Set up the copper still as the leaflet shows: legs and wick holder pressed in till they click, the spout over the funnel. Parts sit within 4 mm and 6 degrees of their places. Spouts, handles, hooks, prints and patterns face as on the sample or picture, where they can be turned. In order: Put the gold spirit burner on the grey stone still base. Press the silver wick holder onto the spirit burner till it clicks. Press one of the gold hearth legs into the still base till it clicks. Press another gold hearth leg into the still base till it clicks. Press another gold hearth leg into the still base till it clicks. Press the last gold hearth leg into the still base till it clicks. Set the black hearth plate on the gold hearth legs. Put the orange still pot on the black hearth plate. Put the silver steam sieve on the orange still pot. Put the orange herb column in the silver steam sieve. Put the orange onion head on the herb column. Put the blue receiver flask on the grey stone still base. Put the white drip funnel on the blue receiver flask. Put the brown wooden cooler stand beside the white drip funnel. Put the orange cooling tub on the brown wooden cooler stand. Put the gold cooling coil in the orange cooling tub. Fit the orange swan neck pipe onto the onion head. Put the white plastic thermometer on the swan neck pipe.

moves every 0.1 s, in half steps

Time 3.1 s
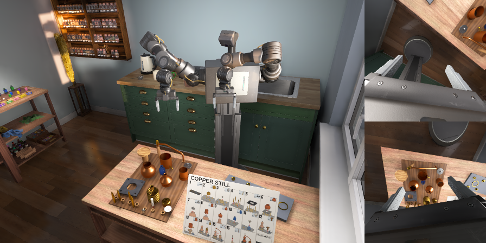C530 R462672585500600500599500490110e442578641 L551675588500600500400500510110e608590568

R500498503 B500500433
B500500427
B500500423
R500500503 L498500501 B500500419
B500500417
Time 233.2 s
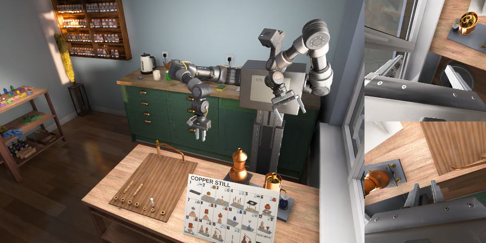C530 R509701539498600497418500557030e484611591 L631662523539580455422555529110e643562531

R449516541506538495500
R449516541506540495500
R449516541508540494500e481512544
R449518541507540492500
R447516540505538494500
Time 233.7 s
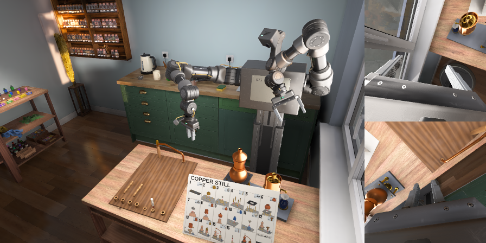C530 R496705550503600502443500582030e478615603 L631662523539580455422555529110e643561531

R447518540505538494500
R449516539505538494500
R450516540504538492500
R450516540502538493500
R449516539502538493500
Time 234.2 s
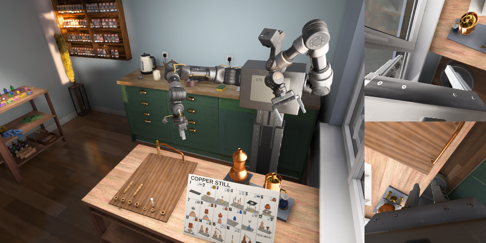C530 R483709560511599503473500596030e474621615 L631662523539580455422555529110e643562531

R449516539502538493500
R449516539501540492500
R451516537501538492500
R448516537501538492500e496516538
R448516537500538493500e498514537
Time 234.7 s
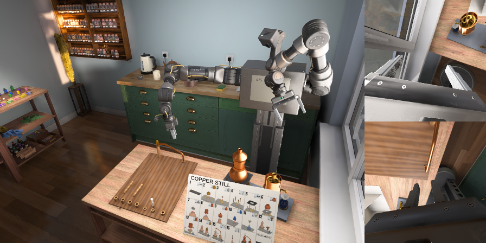C530 R470713570519598499507500600030e473627626 L631662523539580455422555529110e643561531

R449518536500540493500e499512538
R448520537498540491500e499520536
R451524535498536491500e499524531
R459532529498530494500e498524524
R473542521499520498500e500522510
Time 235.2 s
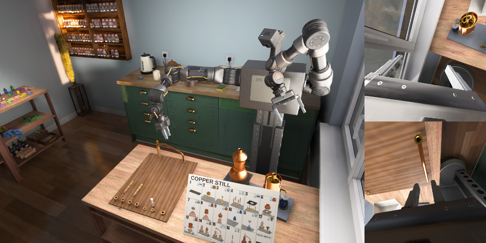C530 R458720578524597491537500593030e473632634 L631662523539580455422555529110e643562531

R486538511500512500500
R495526504500504500500
R499514498
hold
hold
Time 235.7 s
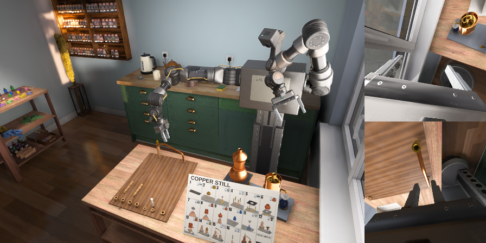C530 R457725579524597490539500592030e472634634 L631662523539580455422555529110e643561531

hold
hold
R503512500
R503528500
R504542502
R503548500e500528493
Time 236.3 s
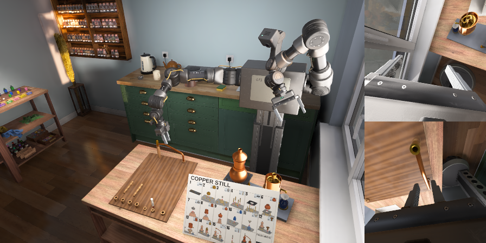C530 R458731579524597490539500592030e472636633 L631662523539580455422555529110e643561531

R503548500
R500540500
R500528500
R502520499
R502510499
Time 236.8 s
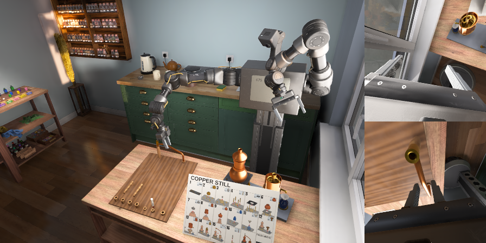C530 R458739579524597490539500592030e472641631 L631662523539580455422555529110e643562531

hold
hold
R500498500500500500470
hold
hold
hold
